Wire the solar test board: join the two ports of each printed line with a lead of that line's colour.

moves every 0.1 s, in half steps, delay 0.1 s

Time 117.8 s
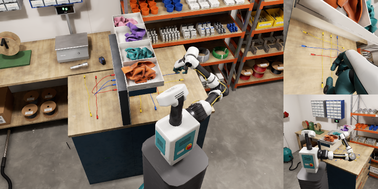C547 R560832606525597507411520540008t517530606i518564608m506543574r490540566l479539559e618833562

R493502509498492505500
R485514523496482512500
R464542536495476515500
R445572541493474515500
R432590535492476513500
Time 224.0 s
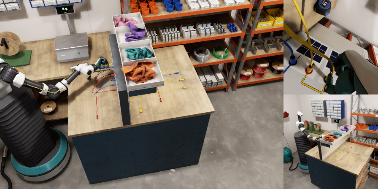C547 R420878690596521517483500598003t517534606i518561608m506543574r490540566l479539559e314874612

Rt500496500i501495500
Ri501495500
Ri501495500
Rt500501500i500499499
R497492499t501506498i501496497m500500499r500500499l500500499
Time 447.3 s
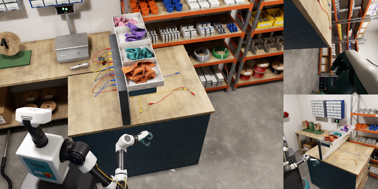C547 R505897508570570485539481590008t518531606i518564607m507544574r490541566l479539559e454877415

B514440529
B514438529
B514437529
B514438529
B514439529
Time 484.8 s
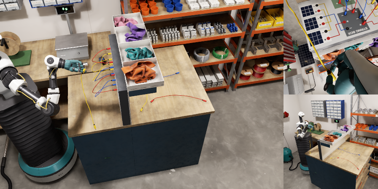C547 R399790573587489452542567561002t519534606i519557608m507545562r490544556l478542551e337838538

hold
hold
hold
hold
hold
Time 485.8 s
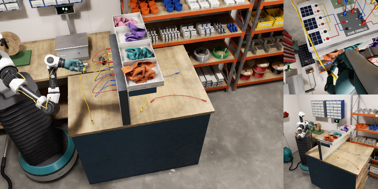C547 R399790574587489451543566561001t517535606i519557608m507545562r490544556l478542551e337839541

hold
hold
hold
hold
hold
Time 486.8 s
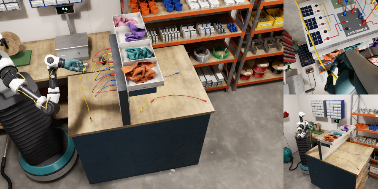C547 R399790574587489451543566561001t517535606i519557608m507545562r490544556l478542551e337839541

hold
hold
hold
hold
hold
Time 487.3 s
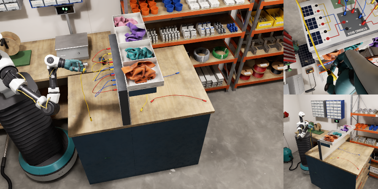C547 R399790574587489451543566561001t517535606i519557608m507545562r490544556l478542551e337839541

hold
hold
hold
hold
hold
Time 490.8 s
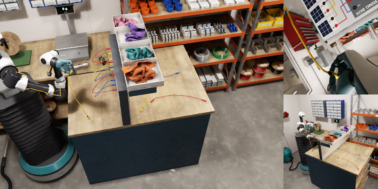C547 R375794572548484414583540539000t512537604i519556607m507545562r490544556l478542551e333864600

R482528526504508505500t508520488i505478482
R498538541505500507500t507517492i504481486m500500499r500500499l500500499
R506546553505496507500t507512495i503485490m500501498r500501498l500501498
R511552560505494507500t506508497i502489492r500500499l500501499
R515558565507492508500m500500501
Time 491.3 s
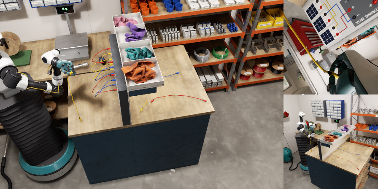C547 R373805581546490412582543538000t514536605i519557608m507546561r490544555l478542549e322869614

R521568569509490512500
R528576571509486514500
R535582568512484515500
R547588564514482516500r500500501l501499501
R555592552516480520500t503511496i499487492
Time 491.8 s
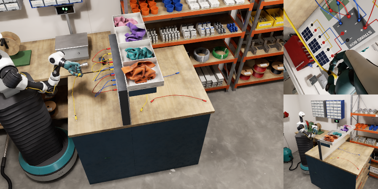C547 R381825599556504417571548551000t516536605i522556608m507546562r490544555l478543550e307876622

R565594538516478522500t504514494i500485490
R571592521517476524500t505516492i501483488
R576592504520476525500t505519489i503481485
R575590490520476525500t505522487i505479483
R572590480519476523500t504524485i506477481
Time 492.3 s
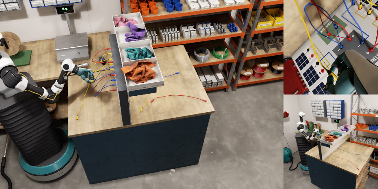C547 R400852607567528432549552570001t518535605i519557608m507546562r490544556l478542551e311881606

R569592473519474523500
R566594465519474523500
R562598460517474524500
R558600460520476525500
R551600460520474525500
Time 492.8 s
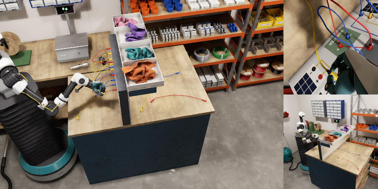C547 R417877600571550451524548584000t518536605i519557608m507546562r490544556l478542551e320878573

R549602459520472525500
R546596462522472526500
R545574471522474524500
R542552481519476523500
R533526490514482516500
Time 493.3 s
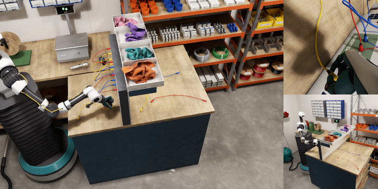C547 R431905591563575480492532594000t518536605i519557608m507546562r490544556l478542551e327869561

R519506499510488509500
R507496502504494505500
Rt503519489i505480484
Rt502515492i504483488m500500498r499501498l500501499
Rt501511495i503487491
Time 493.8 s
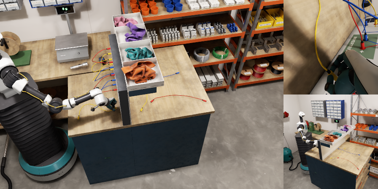C547 R435908591559580489482526595000t518536605i519557608m507546562r490544556l478542550e335862566

Rt501510496i503488492m500500499r500500499
Rm500500501l500500501
R496494501
hold
hold
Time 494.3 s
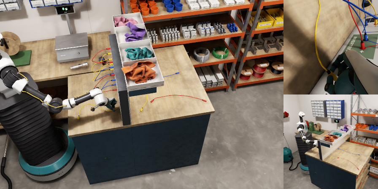C547 R435908591559580489482526595001t517535606i518557608m507546562r490544555l477543550e335862566

Rm500500501r500499501l501499500
hold
R493496498
R478496497501496497500
R459498498503492497500
R428498501505490496500
R403498503506488498500t501512494i503487491
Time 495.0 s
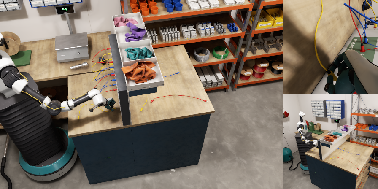C547 R431908591560580491480526595001t517535606i518557608m506546562r490543555l478542550e331864561

R387500516506486498500
R383500530508486497500t501515492i503485489
R387502547510488498500t502517491i504483487
R395504564510488498500t502520489i504481485
R407506578510488498500t503522487i504479483
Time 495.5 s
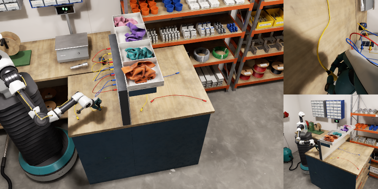C547 R404909596562578502471521593001t517535606i519557608m506546563r490543555l478542550e315863534

R420506589510490498500t503521487
R433506597510492498500t503516491i504483487m500500499r499501499l500501499
R445506605510492498500t502512494i503486490m500500498
R456508612512490498500t501509496i502488492m500500499
R465508615512492498500
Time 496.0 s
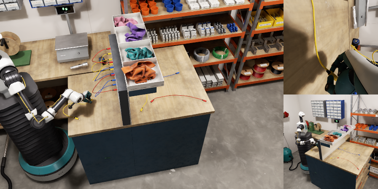C547 R384911620563576515463513592001t517535606i518557608m507546562r490544555l478542550e302878544

R473510614512492498500m500500501r500500501l501499501
R478512616515492499500
R490520612518492498500t503510495
R503528601523494498500
R516532569518496498500t504513494i499487490
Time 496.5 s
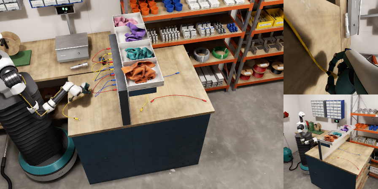C547 R377915650563572529456502590001t515535606i523556608m506546562r490543556l478542551e293892577

R522530537515498499500t504516492i500484488
R515518512t504518490i501482486
Rt503514493i502485489r500500499l500501500
Rt503510495i503488492
R498498501
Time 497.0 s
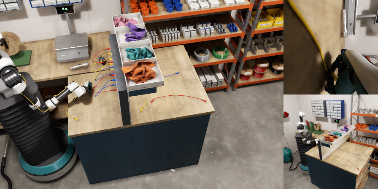C547 R381921660563568538454493589001t517535606i519557608m506546562r490543556l478542551e295892584

hold
Ri503489493
Rt500505498i501495497
Rt499500500i499500500
Rt500498500i500502500
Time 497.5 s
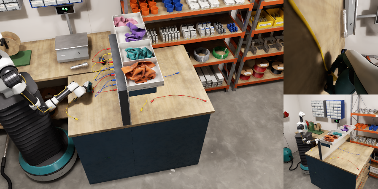C547 R381921660563568538454493589002t518534606i518557608m506546562r490543555l478542550e295892584

Rt500495500i499504500
Rt500490500i499511499m500499503r500498502l500499501
Rt500491500m500499506r500499503l501498504
Rt500496500i499506500r500498507l501497506
Rt500501500m500500506r500499505l501497505
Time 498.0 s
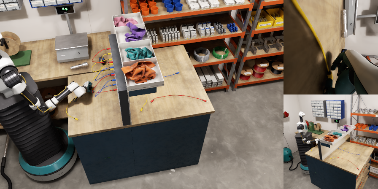C547 R381921660563568538455493589016t517525606i517567607m506545565r490542557l478541552e295892584

Rm500500506l501499504
Rt500501500m500499505r500500502l501500503
R498492501m500499504r500500502
R498484501r500500502
R498474501r500500502l500500501
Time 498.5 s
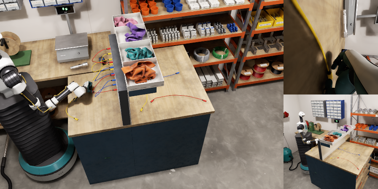C547 R381921660563568538454493589015t517526606i517568608m506544573r490541563l479539558e295892584

R498466501
R498460501
R498460501r500499501
R499468503
R499482503
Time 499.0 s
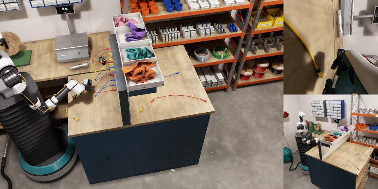C547 R381913660563568538455493589015t517526606i517568608m506543574r490541565l478539559e296891584

hold
hold
R498498501
hold
hold
R498500501
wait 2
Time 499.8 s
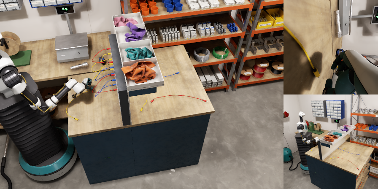C547 R381911660563568538455493589015t517526606i517568608m506543574r490540566l478539559e296891584

hold
R497498503t500503500i500497500
R497500503499498498500t500507498i501493497m500500499r500500499l501500499
R497500503t500504500i500496500m499500500r500500501l501500500
R497500503500498500500t501508497i501492497m500500499r500500499l500500499
R497500503t501500501i500500501m500500501r500500501l500500501
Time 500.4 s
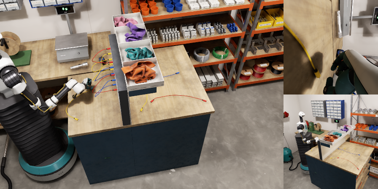C547 R381912661563568538454493588007t517531605i518563606m506543574r490540565l479539559e296891584

Rt501504498i501493497m500500499r500500499l500500499
Rt500497502i500503502m500500501r500500501l500500501
hold
R498498501i499504502
R498506501
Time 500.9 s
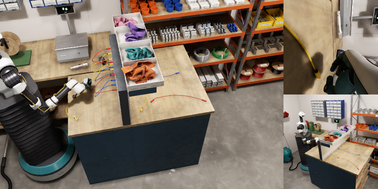C547 R381912661562568538453493588005t518532606i518562607m506543574r490540566l478539560e296891584

R498516501
R498522501
R499526503
R499528503
R498526501
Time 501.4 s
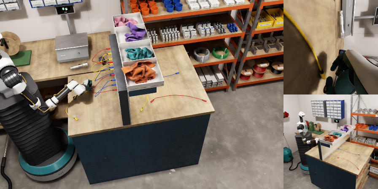C547 R381917661562568538453493588007t518531606i518563608m506543575r490540566l478539560e295892585

R497520499
R498512501
R496506501
R496502501
R496502501500500500500
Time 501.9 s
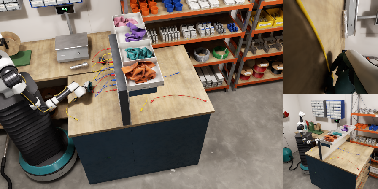C547 R381922661563568538453493588007t517531606i518563608m506543575r490540566l478539560e295892585

Rt501499500
Rt501504500i500495500
hold
Rt501504501
Ri501495500
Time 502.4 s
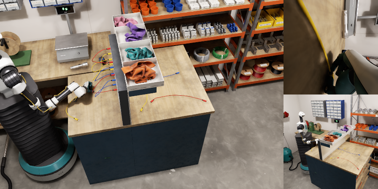C547 R381922661563568539453493588003t516533606i518560608m506543575r490540566l478539560e295892585

Rt502502499i501495498m500500499r500500499l501500499
Rt503512493i503486492m500500497r500500497l501500498
Rt504522485i505479484l501500497
Rt504524483i505478482m500500497r500500497
R498500501t504526483i506476482m500500497r500500497l501500497
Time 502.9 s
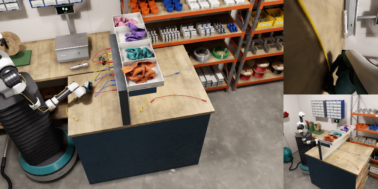C547 R381922661563568539453493588001t517534606i518558608m506543572r490540564l479539558e295892585

R497490499m500500497r500500497
R495476493m500500497r500500497l501501498
R491450469497502499500t504524483i506477482m500500497r500500497l500500498
R486432437492502496500t503520486i504480485m500500497l500500498
R483438406488504496500t503516490i504484489m500500497r500501497l500500498
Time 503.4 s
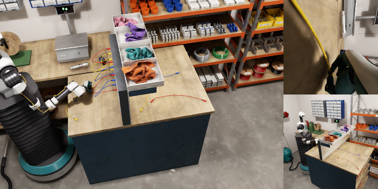C547 R381919660563568538453493588001t517535607i518558609m507543568r490540560l479540555e295892582

R484456387486506497500m500500497l500501498
R492474379487508498500t503518488i504481487m500500497
R504482377487510498500t503521486i505479485m500501498r500501499l500501499
R521488382486510497500t503523484i506478483l500501499
R535492385486510497500i505478483m500502499r499501499
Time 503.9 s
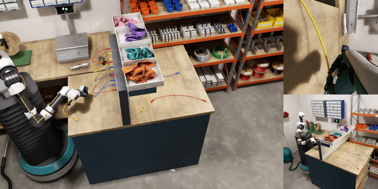C547 R379907629567570526459505591001t518535607i518558609m507544563r490541557l479540552e297882547

R552494392488510496500t501519488i504481487m500501499r499501499l500501499
R569494398488512496500t501515491i504485490m500501498r500501499l500501499
R587494413488514496500t500512493i502487492m500500499r500501499
R600494430488514496500t501512493r500502499
R612494446490514495500m500500501
